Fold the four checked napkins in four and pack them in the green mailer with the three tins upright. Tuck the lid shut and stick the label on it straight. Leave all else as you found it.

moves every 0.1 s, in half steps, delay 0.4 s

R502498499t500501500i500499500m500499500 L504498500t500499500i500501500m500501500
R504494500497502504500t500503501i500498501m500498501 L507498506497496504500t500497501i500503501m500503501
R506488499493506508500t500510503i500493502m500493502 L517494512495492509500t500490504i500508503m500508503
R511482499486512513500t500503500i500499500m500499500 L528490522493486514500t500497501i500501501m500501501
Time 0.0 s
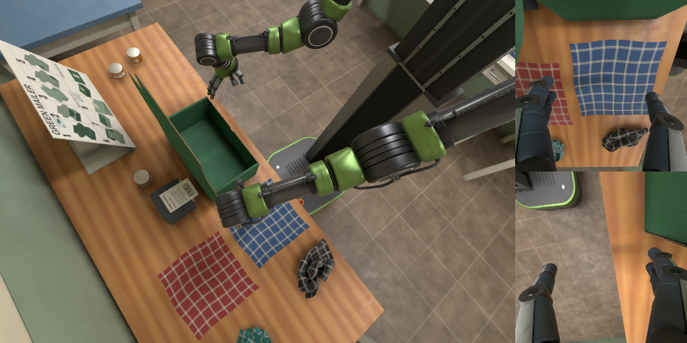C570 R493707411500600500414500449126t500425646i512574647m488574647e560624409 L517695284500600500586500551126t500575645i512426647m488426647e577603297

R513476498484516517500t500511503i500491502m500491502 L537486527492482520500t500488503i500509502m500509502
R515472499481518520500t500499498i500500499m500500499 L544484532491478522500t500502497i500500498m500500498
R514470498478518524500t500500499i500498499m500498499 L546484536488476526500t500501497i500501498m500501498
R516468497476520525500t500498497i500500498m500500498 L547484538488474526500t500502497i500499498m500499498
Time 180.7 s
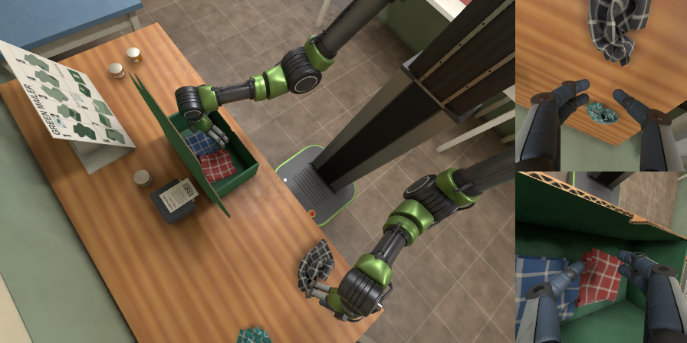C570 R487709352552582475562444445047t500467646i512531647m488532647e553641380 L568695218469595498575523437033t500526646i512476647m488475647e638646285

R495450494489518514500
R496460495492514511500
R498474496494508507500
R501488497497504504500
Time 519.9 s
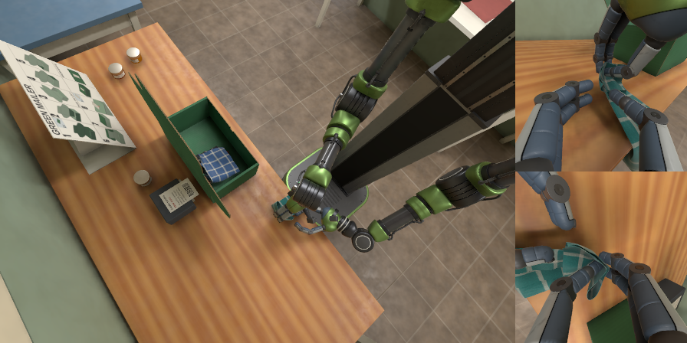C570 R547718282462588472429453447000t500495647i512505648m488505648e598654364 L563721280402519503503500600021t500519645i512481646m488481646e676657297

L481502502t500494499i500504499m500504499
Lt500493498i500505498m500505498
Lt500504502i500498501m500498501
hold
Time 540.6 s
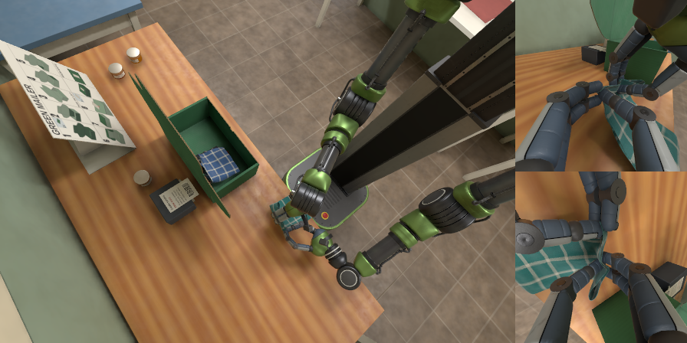C570 R543710279459589481419455463000t500495647i512506648m488506648e595651358 L551708267407517533533500594000t500505643i512494645m488495645e653652278

R496488495 L497490493
R498492496 L498492496
hold
hold
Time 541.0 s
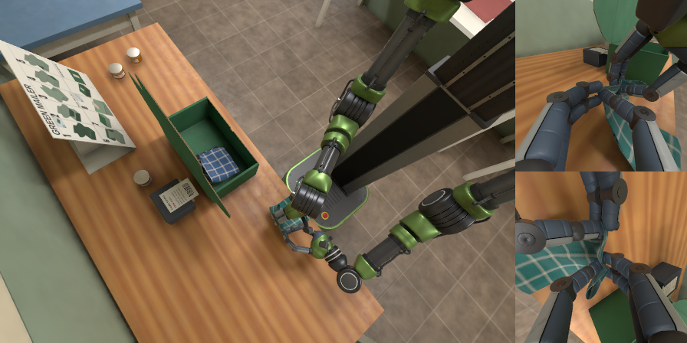C570 R542707277458589481419454463000t500495647i512506648m488506648e594651357 L549705265407517533533500594000t500505643i512494645m488495645e652652277

hold
hold
hold
hold
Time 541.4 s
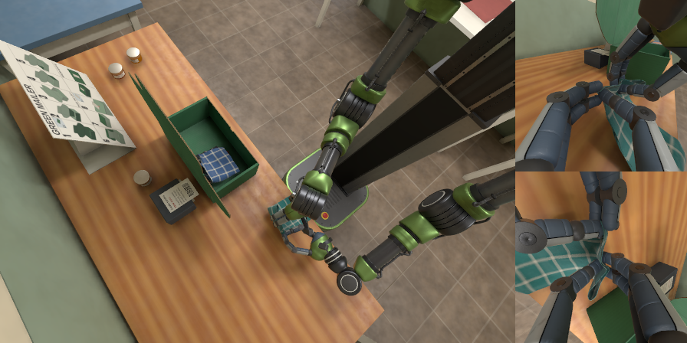C570 R542706277458589481420454463000t500495647i512506648m488506648e594651356 L549704264407517533533500594000t500505643i512494645m488495645e652651277

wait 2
R507498506499500503500 L509498505
R513498509497498504500 L515498508
R521498512496498506500 L523498511
R526496512496496506500 L528496513
R529498515496496506500 L534498515
R529498515497494508500 L535498517
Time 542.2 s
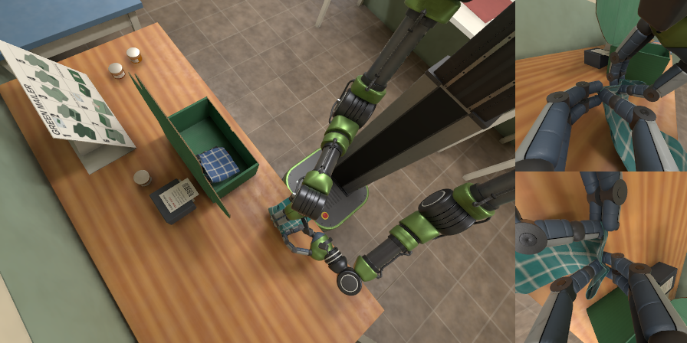C570 R542706277457588481420453463000t500495647i512506648m488506648e595651357 L549704264407517533533500594000t500505643i512494645m488495645e653652278

R530500517497494508500 L535498519
R530500517495494509500 L534498520
R533502518495494509500 L535500519
R534504520494496510500 L536502520
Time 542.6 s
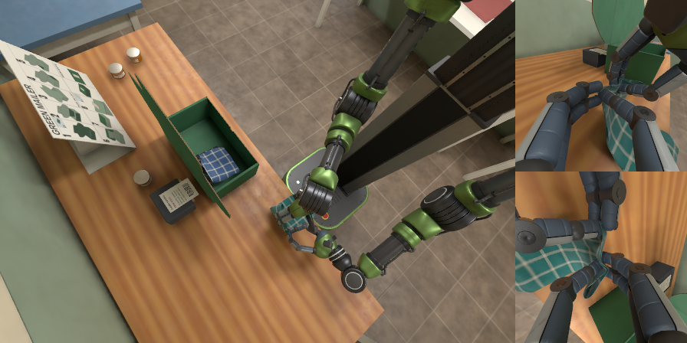C570 R546706279455586478422450462000t500495647i512506648m488506648e598653362 L554704266407517533533500594000t500505643i512494645m488495645e658654281

R534508521494496510500 L537508522
R535512523494494510500 L540512523
R535516523493494512500 L541518525
R535520523493494512500 L541522527
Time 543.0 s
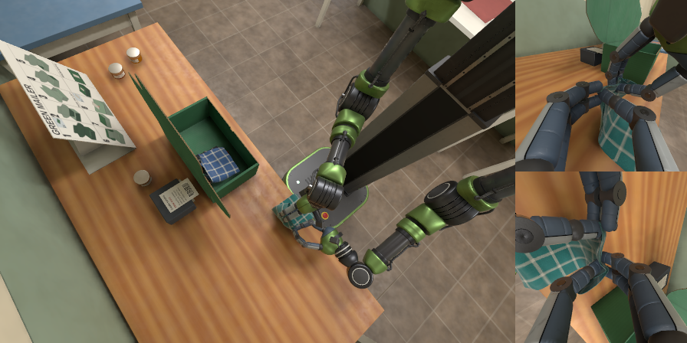C570 R551706281451583474426445461000t500495647i512506648m488506648e603655368 L559704269407517533533500594000t500505643i512494645m488495645e664655286

R535524523493494512500 L540524528
R535526523493492512500 L539524526
R533526524493492512500 L536524525
R533524522493494512500 L535526523
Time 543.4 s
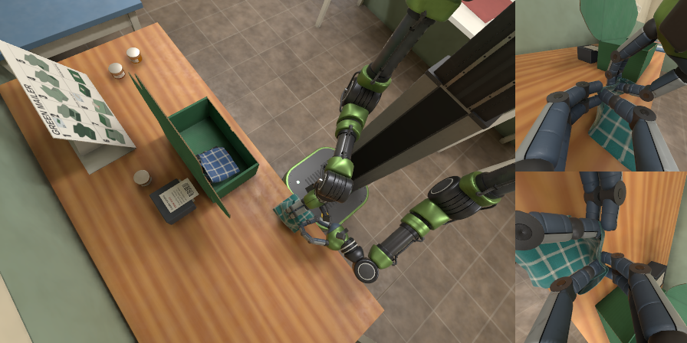C570 R557708284447579470431439461000t500495647i512506648m488506648e607656376 L566706273407517533533500594000t500505643i512494645m488495645e668656290

R530524521492494511500 L533526522
R530524521494494510500 L531526523
R527526520492494511500 L530528521
R527528520492496511500 L528530522
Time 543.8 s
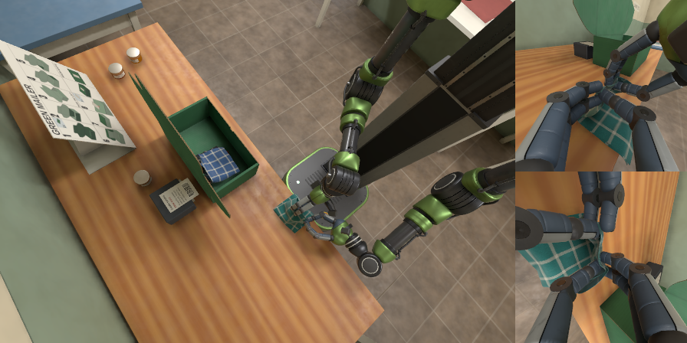C570 R562712288443574464437433461000t500495647i512506648m488506648e610657384 L572711277407517533533500594000t500505643i512494645m488495645e672657293

R527530520492496511500 L530532521
R525530521492496511500 L528532522
R525530521492494511500 L527532520
R525530519494494510500 L525532519
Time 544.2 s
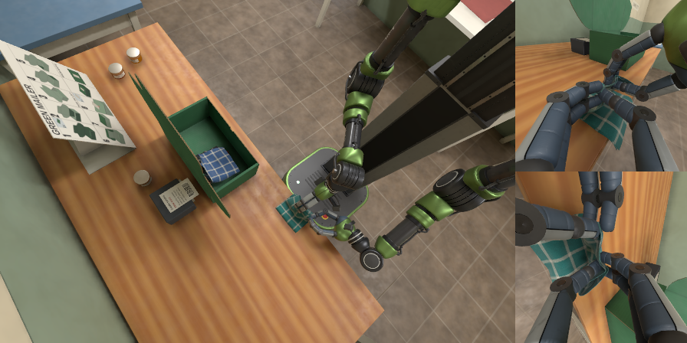C570 R567716291440569459443427462000t500495647i512505648m488506648e612657391 L577715280407517533533500594000t500505643i512494645m488495645e674657295

R521528517494496510500 L524530518
R520524515495496509500 L520526515
R517520512494496507500 L517520512
R514514511 L514516511
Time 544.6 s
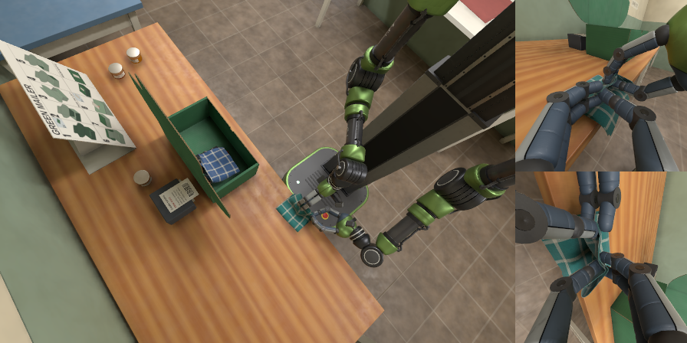C570 R571722294437563455448422464000t500495647i512505648m488506648e613657397 L581721283407517533533500594000t500505643i512494645m488495645e675657296

R508508507497498504500 L510510506
hold
hold
L501500502
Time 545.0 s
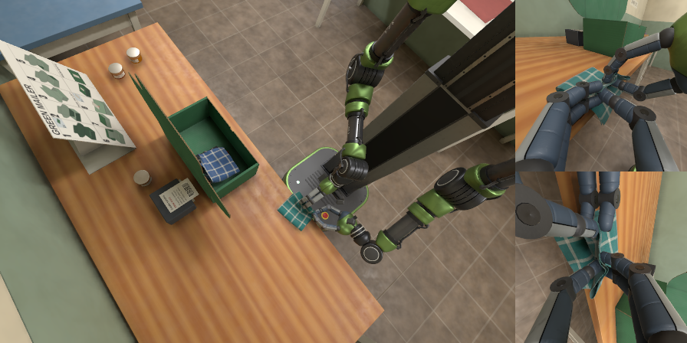C570 R574726296435558452453419465000t500495647i512505648m488506648e613656400 L584725286407517533533500594000t500505643i512494645m488495645e675657296

hold
hold
hold
hold
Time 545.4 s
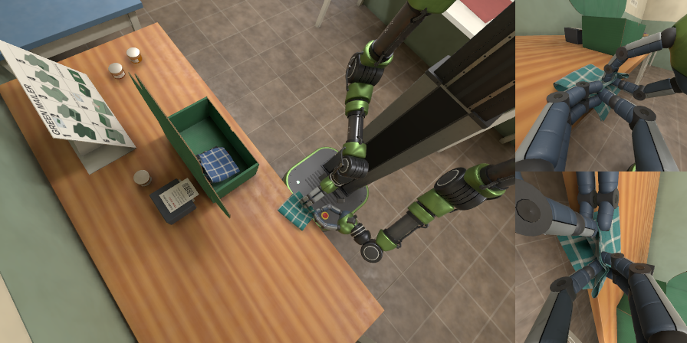C570 R574726297434557451454418465000t500495647i512505648m488506648e613656400 L585726286407517533533500594000t500505643i512494645m488495645e675657296

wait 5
Lt500498499i500503499m500501500
Lt500504501i500498500m500497501
Lt500509502i500494501m500493501
Lt500510502i500493501m500493501
hold
Lt500504501i500495501m500495501
Lt500503500
hold
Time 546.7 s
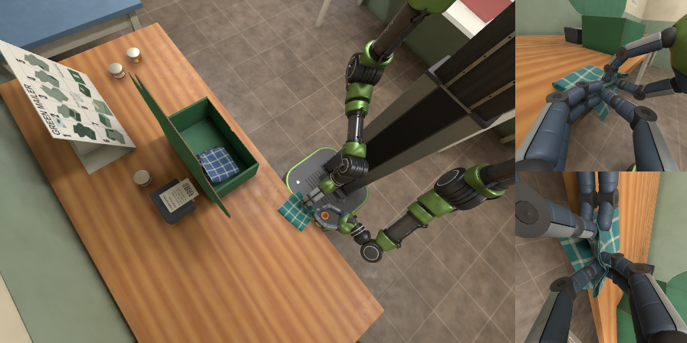C570 R574726297434557451454418465000t500495647i512505648m488506648e613656400 L585726286407517533533500594002t500510644i512491646m488491646e675657296

Lm500498500
Lt500502500i500498500m500497500
Rt500508495i500493496m500493496 L506498499m500498500
R503500501t500504498i500496498m500496498 L513496498500498500500t500503500i500497500m500497500
R503500501499500503500t500492499i500508499m500507499 L521494497500496500500t500502500
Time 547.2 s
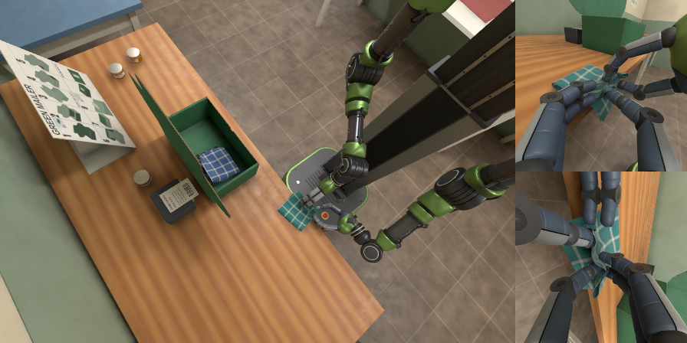C570 R574726297434557451454418465000t500495647i512505648m488506648e613656400 L585726286407517533533500594015t500517645i512485647m488485647e675657296

R504500503497500504500t500498499i500502499m500501499 L529490495500496500500t500503500i500497500m500497500
R504500503495500504500t500489499i500510499m500510499 L536488492500494500500
R504500505495500504500t500497500i500503500m500503500 L541488489500494500500t500502500i500497500m500497500
R506500504495500504500t500490500i500509500m500510500 L539488488498494501500m500498500
R507500506496498506500t500497500i500504500m500504500 L537490489t500502500i500498500m500498500
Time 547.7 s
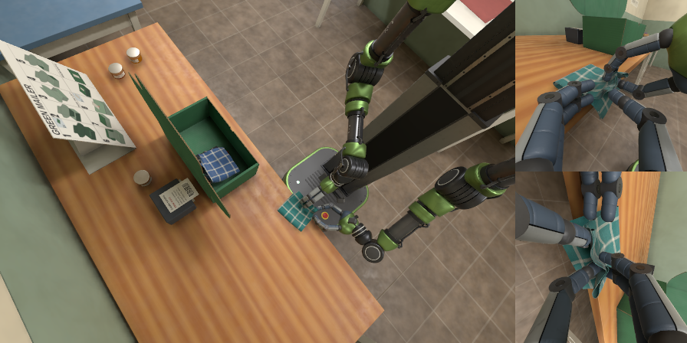C570 R575726296434557451455418466000t500492646i512508647m488508647e613656400 L587726286407517532532500595021t500520645i512482647m488482647e677657298

R511502508494498507500t500493500i500507500m500507500 L529490486500496500500
R516504510492496511500t500497500i500504500m500503500 L526492485i500498500m500499500
R519506513490496511500t500494500i500506500m500506500 L523492483t500501500
R523508516491496513500t500497500i500503500m500503500 L521492483500498500500t500501500m500499500
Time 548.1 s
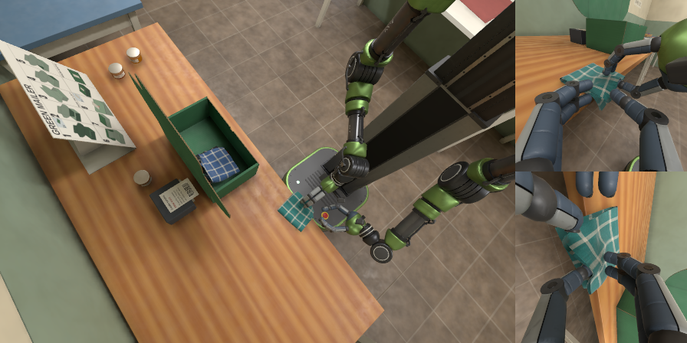C570 R575727297433554449457416468013t500484645i512514647m488515646e612656402 L594724284406517529529500596026t500522645i512479647m488479647e680657302

R524508518491496513500t500495500i500505500m500505500 L520492482m500499500
R523508516489494514500 L519492484t500501500i500499500m500498500
R523508516488494512500t500496500i500504500m500504500 L517492485t500501500
R520508515490494511500t500497500i500503500m500503500 L516494486t500502500i500498500
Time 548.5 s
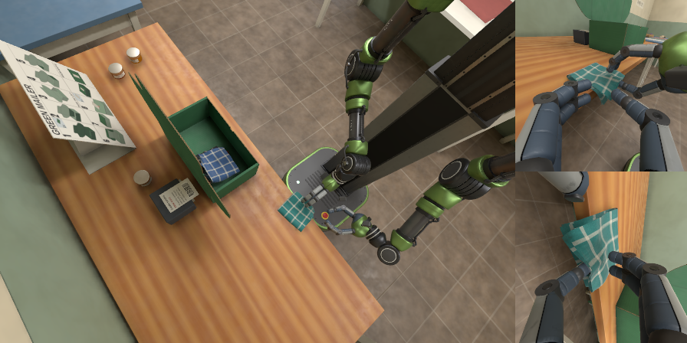C570 R577727298431548446462412471025t500479645i512520647m488520646e611655405 L598723281405517527528500596029t500523645i512477647m488478647e681657304

R519506513493496508500t500496500i500504500m500504500 L515496489
R515504508494496507500 L511496490500498500500t500501500
R510502506495498504500 L508496494
hold
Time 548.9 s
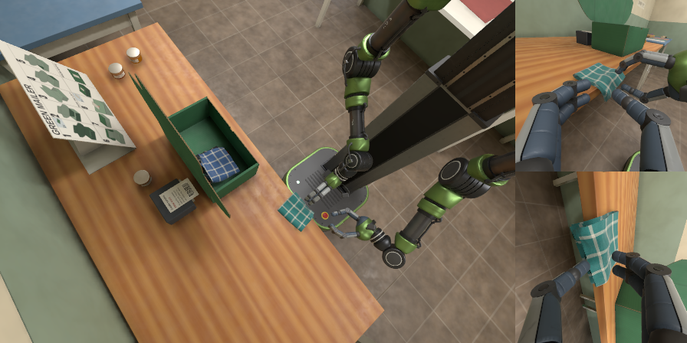C570 R581729301429539441470408475033t500474645i512524647m488524646e609655408 L601722278405518527527500596031t500524645i512477647m488476647e681657304

hold
hold
R499504498499498503500t500498500i500502500m500502500
R496508495497498504500t500496500i500504500m500504500
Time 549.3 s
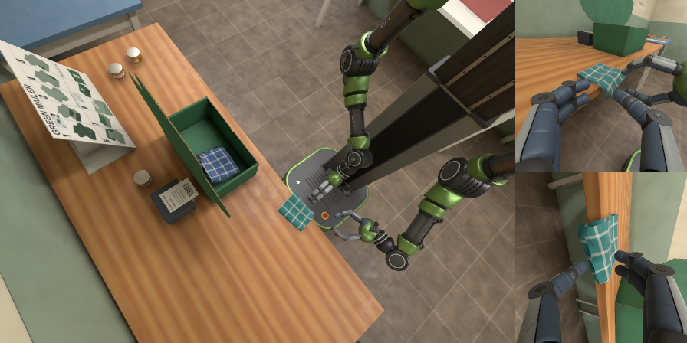C570 R583729302429535439474406478040t500471645i512528647m488527646e608654409 L603721276405518526527500596033t500526645i512475647m488476647e681657305

R494514492496498506500
R491516491494496507500t500497500i500504500m500504500
R490516489494496507500t500497500i500503500m500503500
R490516489494496507500t500496500i500504500m500504500
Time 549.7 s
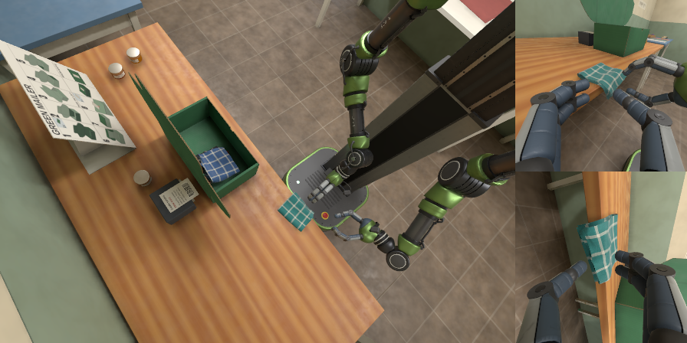C570 R583730302429534438475406478042t500470646i512529647m488528646e608654408 L603721276405518526526500596033t500526646i512475647m488476647e681657305

R490512487494498505500
R487510486495498504500
R483506484
R480502481m500501500
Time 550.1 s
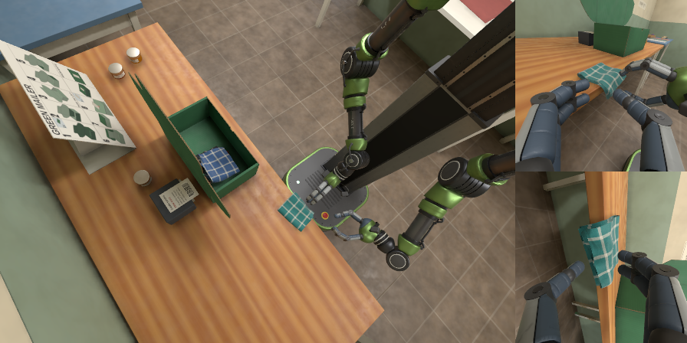C570 R582732300429529436478404480050t500466645i512533647m488533646e609655406 L603721276405518526526499596033t500526645i512475647m488476647e681657305

R477500480
R477498480
R480498481
R484496485
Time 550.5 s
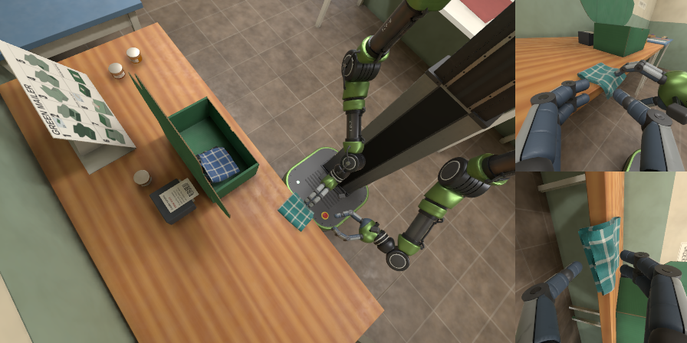C570 R579734298429526435481403482054t500464645i512535647m488535646e610656403 L603721276405518526526499596033t500526645i512475647m488476647e681657305

R492492493
R497488499
R503484501
R504480505t500501500i500499500
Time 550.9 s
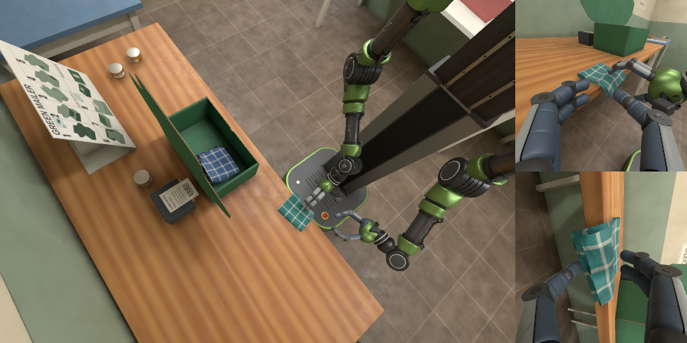C570 R576734294429526435481403482055t500463645i512535647m488535646e611656400 L603721276405518526526499596033t500526645i512475647m488476647e681657305

R504480505t500504500i500497500m500497500
R504482505t500503500
R504486503m500498500
R504490503t500506499i500495499m500495499
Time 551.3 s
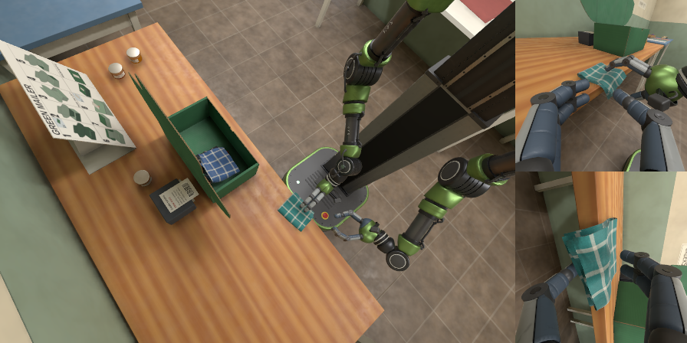C570 R575732294429526435481403482055t500463645i512535647m488535646e611656401 L603721276405518526526499596033t500526646i512475647m488476647e681657305

R504492503t500510498i500493499m500493499
Rt500508498
Rt500497501i500502501m500502501
Ri500504501
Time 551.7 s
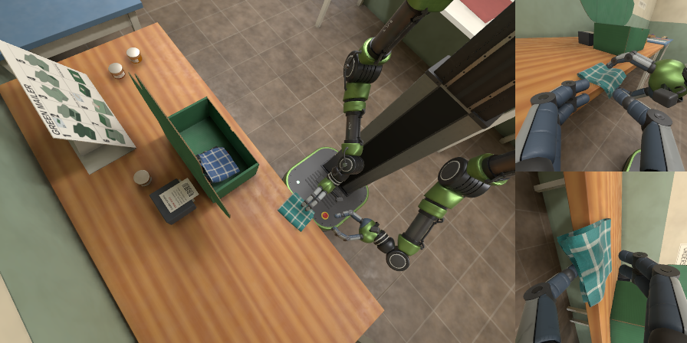C570 R575729294429526435481403482050t500466646i512533647m488533646e611656403 L603721276405518526526499596033t500526645i512475647m488476647e681657305

hold
hold
hold
hold
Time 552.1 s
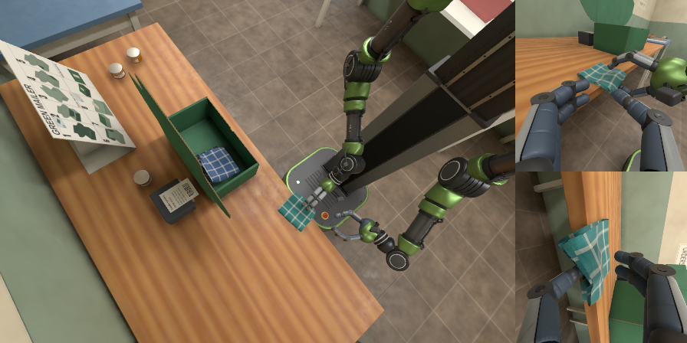C570 R576728294429526435481403482040t500471645i512528646m488529646e611656403 L603721276405518526526499596033t500526645i512475647m488476647e681657305

R501500502t500502500i500498500m500498500
Rt500506499i500496499m500496499
R504502503t500505500i500495500m500495500
R504502503t500505500i500495500m500495500
R504502503t500505500i500496500m500496500
R504502503t500505500i500495500m500495500
Rt500505500i500495500m500495500
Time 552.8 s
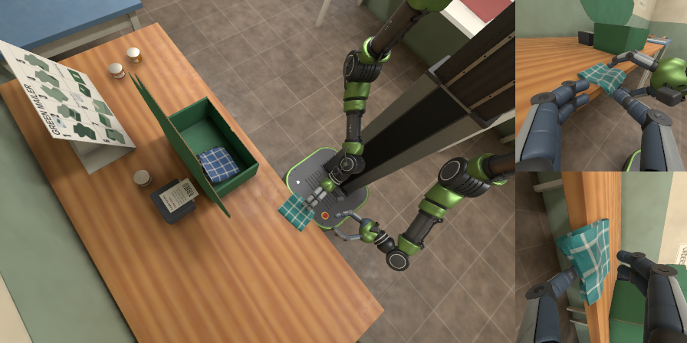C570 R576729294429526435481403482042t500470645i512529646m488529646e611656403 L603721276405518526526499596033t500526645i512475647m488476647e681657305

R504502503t500505500i500495500m500495500
R504502503t500505500i500495500m500495500
Rt500505500i500495500m500495500
R504502503t500505500i500495500m500495500
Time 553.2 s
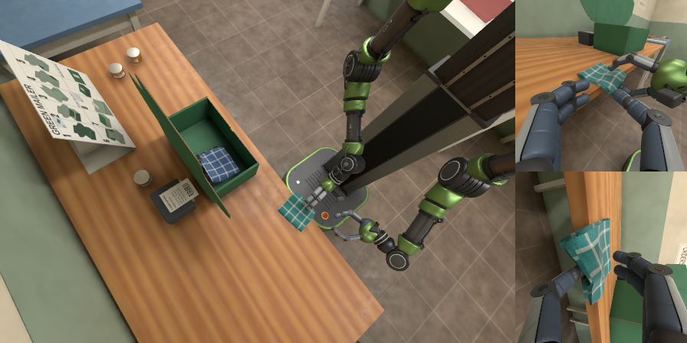C570 R576729295429526435481403482031t500476645i512524647m488524646e611656403 L603721276405518526526499596033t500526646i512475647m488476647e681657305

R502502504t500505500i500495500m500495500
R502502504t500505500i500495500m500495500
R502502504t500505500i500495500m500495500
R504504503t500505500i500495500m500495500
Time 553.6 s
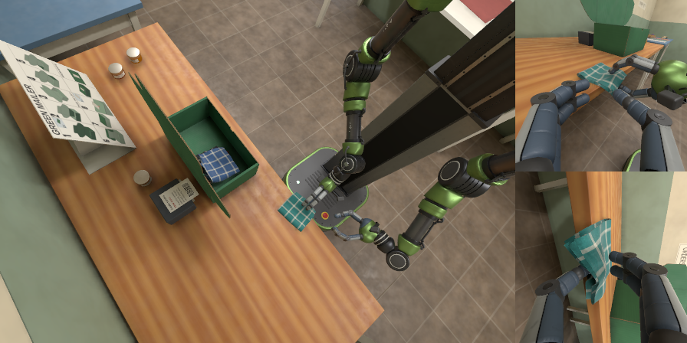C570 R577730295429526435481403482019t500482645i512518647m488519646e611656403 L603721276405518526526499596033t500526645i512475647m488476647e681657305

Rt500505500i500495500m500495500
R504502503t500505500i500495500m500495500
Rt500505500i500495500m500495500
Rt500506500i500494500m500495500
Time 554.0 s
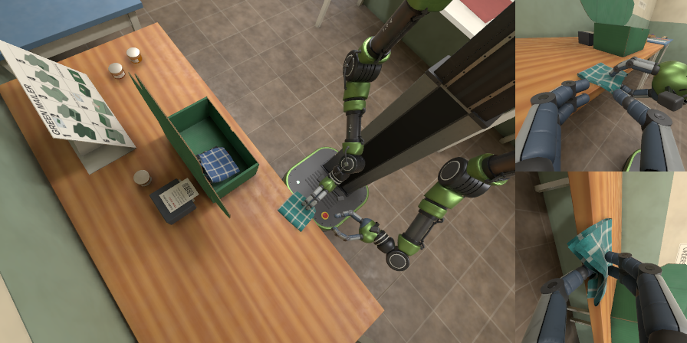C570 R577730295429526435481403482008t500488646i512513647m488513647e610656403 L603721276405518526526499596033t500526645i512475647m488476647e681657305

Rt500507499i500494499m500494499
Rt500503499i500492499m500493499
Ri500496498m500492498
Rt500508497i500494498m500495498
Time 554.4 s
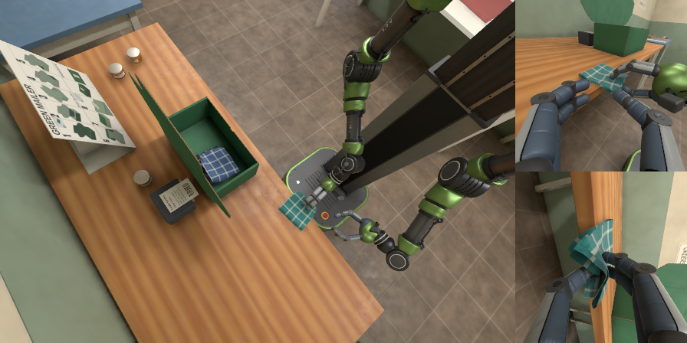C570 R577730296429526435481403482001t500491646i512509647m488509647e610656403 L603721276405518526526499596033t500526645i512475647m488476647e681657305

Rt500513495i500492496m500493496
Rt500515493i500490495m500491495
hold
Rt500514494m500490496
hold
Ri500489496
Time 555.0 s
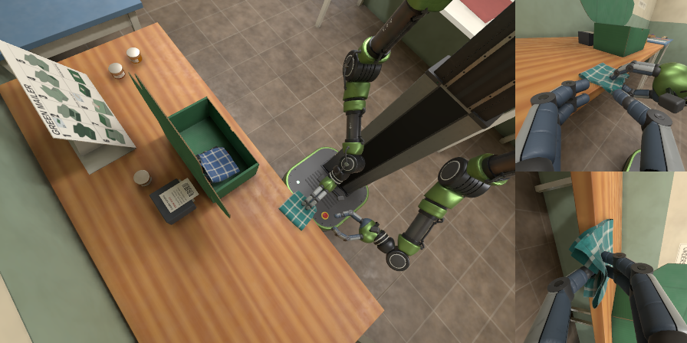C570 R577730296429526435481403482000t500491647i512508648m488508648e610656403 L603721276405518526526499596033t500526645i512475647m488476647e681657305

R497494499501500497500
R496486497505500496500
R494476496507500492500
R492468493510498489500
R489464492512498488500
R489462492513498485500
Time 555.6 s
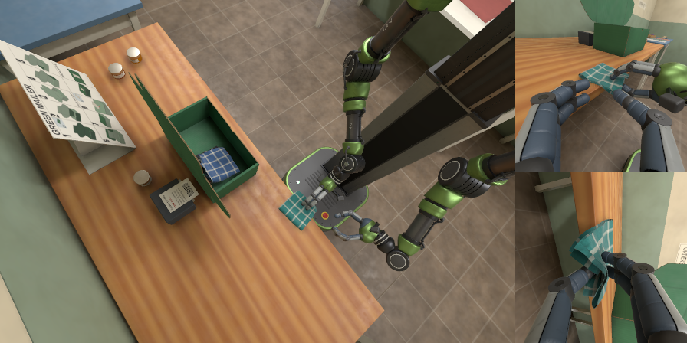C570 R577730296429527435480404482000t500492647i512508648m488509648e611655404 L603721276405518526526499596033t500526645i512475647m488476647e681657305

R490458494513498485500
R490456494513498485500
R489456492514498487500t500510496i500492497m500492497
R488456493514500487500t500508497i500494498m500494498
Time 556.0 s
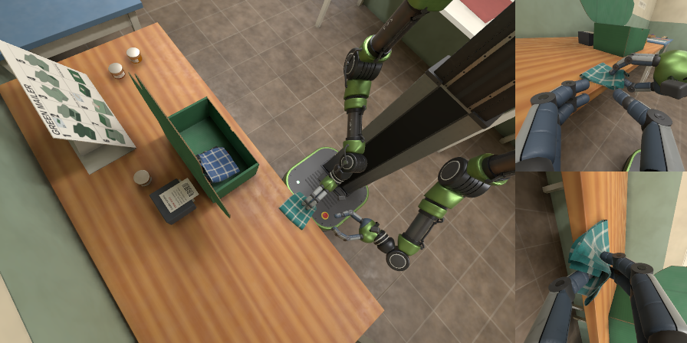C570 R576726295431535436475406476000t500493647i512507648m488508648e612655405 L603721276405518526526499596033t500526646i512475647m488476647e681657305

R485454492514498487500
R482452491514496487500
R478448491514492487500
R473444490514490487500
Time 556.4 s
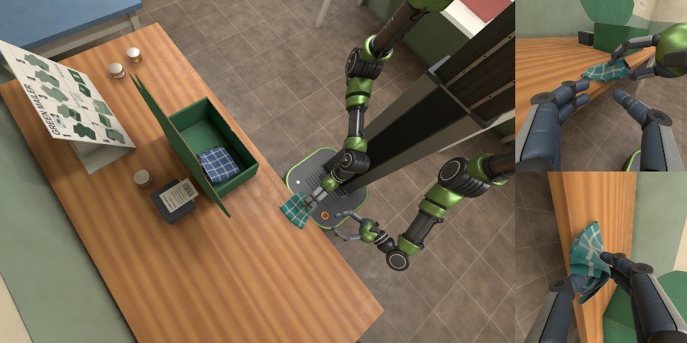C570 R574719293436546438467411468000t500493647i512507648m488508648e613655405 L603721276405518526526499596033t500526645i512475647m488476647e680657305

R470440492514490487500
R467440491514490487500
R468442493514492487500
R470446492515492489500
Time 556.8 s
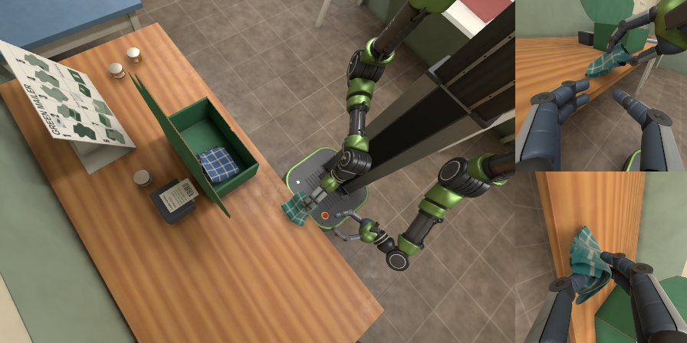C570 R571711292441555441461417460000t500493647i512507648m488508648e615656401 L603721276405518526526499596033t500526645i512475647m488476647e680657305

R475454494511492490500
R480462494509494491500
R486474498
hold
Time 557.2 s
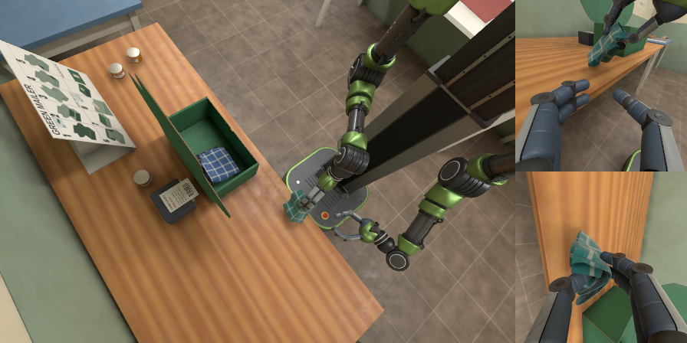C570 R566702290449564442458423452000t500493647i512507648m488508648e614657395 L603721276405518526526499596033t500526645i512475647m488476647e681657305

hold
hold
hold
hold
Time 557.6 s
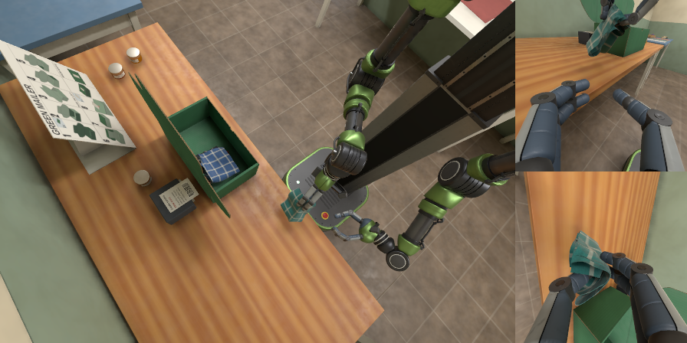C570 R562696289454569444456428447000t500493647i512507648m488508648e613657390 L603721276405518526526499596033t500526645i512475647m488476647e681657305

hold
hold
hold
R505488502501492502500 L501486493499496498500
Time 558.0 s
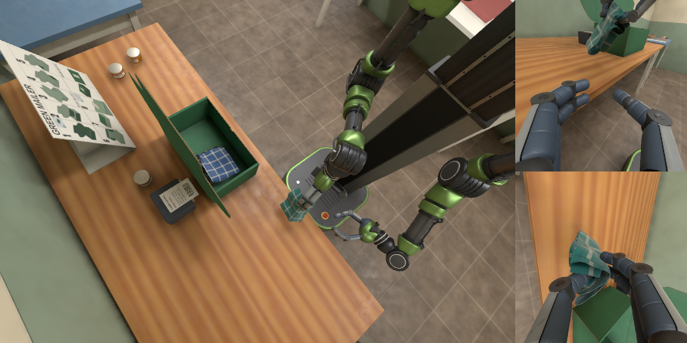C570 R562696289454569444456428447000t500493647i512507648m488508648e613657390 L603721276405518526526499596033t500526645i512475647m488476647e681657305

R509478500500484504500 L504472485499492494500
R513464500498476505500 L504458476499486489500
R515458499496472506500 L506448471500484487500
R516452501497468508500 L506440466500480487500
R518450500497466508500 L506434462499480485500
R520448500495464509500 L505432460499478485500
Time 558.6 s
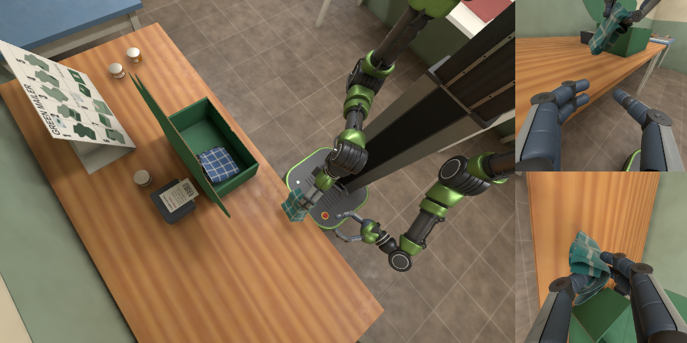C570 R563693289457569441461427444000t500493647i512507648m488508648e613657391 L603718274405521523523499597033t500526645i512475647m488476647e682656308

R521448497495462509500 L506432457501478484500
R521452497495462509500 L506432457501478484500
R520456495496462511500 L506434457499480485500
R523460492499460512500 L507436455499480485500
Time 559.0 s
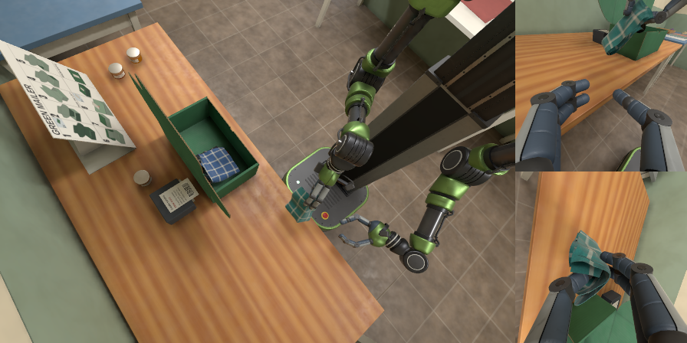C570 R566685289467566432475425439000t500493647i512507648m488508648e614657392 L604708267405529512512498599033t500526645i512475647m488476647e684655315

R525462488502460513500 L506436453500482487500
R527464483504458514500 L506434448500480487500
R530466479506456513500 L507432444500480487500
R534468477507454514500 L508432441499480485500
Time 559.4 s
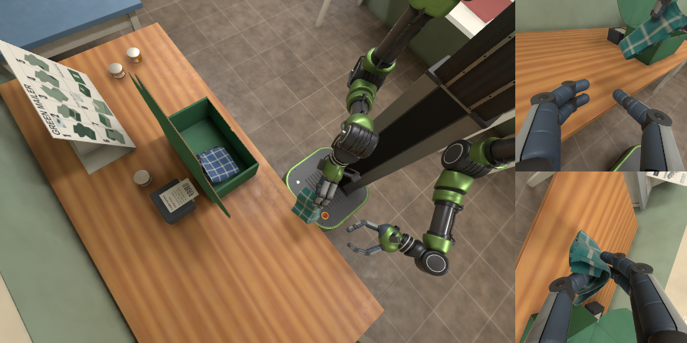C570 R570677288479563425494423437000t500493647i512507648m488508648e614657393 L605697260408539501499497600033t500526645i512475647m488476647e685654320

R536470474507454514500 L509432440499482485500
R536472474507454514500 L509434440500482487500
R536472474506456513500 L508436443500482487500
R535474475506458513500 L508440447499484489500
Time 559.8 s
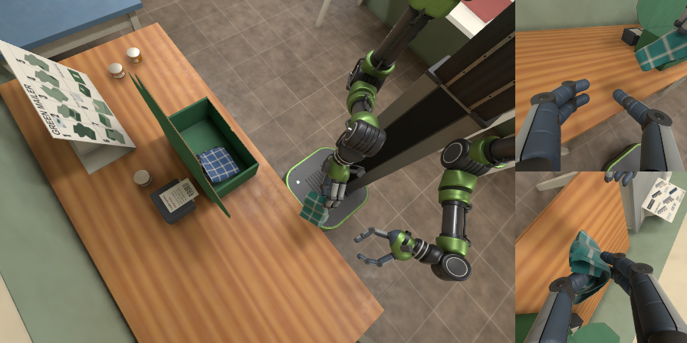C570 R575672284493564423515425436000t500493647i512507648m488508648e612657389 L606686250412546491488497599033t500526645i512475647m488476647e684654320

R531476477503462512500 L506446453499486489500
R525480482502468510500 L506456462500488491500
R520484486502476508500 L503464470499490494500
R514490493503486505500 L503476483500494496500
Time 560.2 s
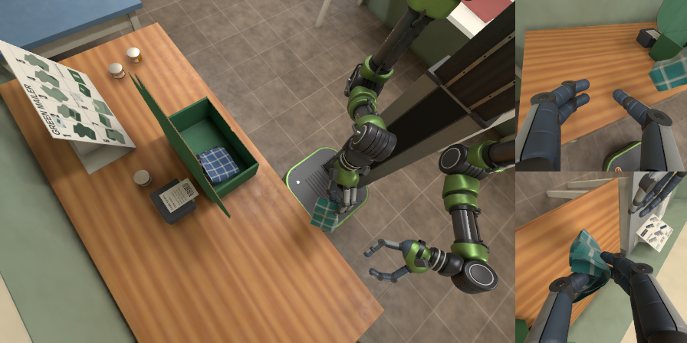C570 R581667280508567426537429440000t500493647i512507648m488508648e610657382 L607676240417553482478498597033t500526645i512475647m488476647e682655315

hold
hold
L501498502
hold
